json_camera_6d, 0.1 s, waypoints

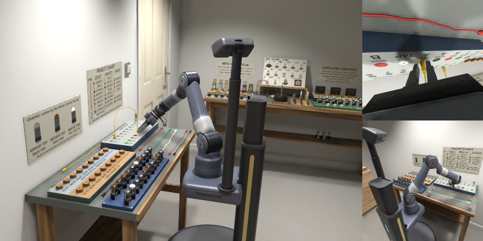R -260 58 2162, -72 69 1, 27 29 -92, 19. Base. Camera 767, 3 -96 -29
{"arm": {"position": [-0.260, 0.058, 2.162], "rotation": [0.642, 0.660, 0.391, 0.267, 0.287, -0.920], "gripper": 0.019}, "base": [0.000, 0.000, 0.000]}

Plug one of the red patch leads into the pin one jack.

{"arm": {"position": [-0.240, 0.038, 2.161], "rotation": [0.691, 0.659, 0.297, 0.201, 0.218, -0.955], "gripper": 0.023}, "base": [0.000, 0.000, 0.000]}
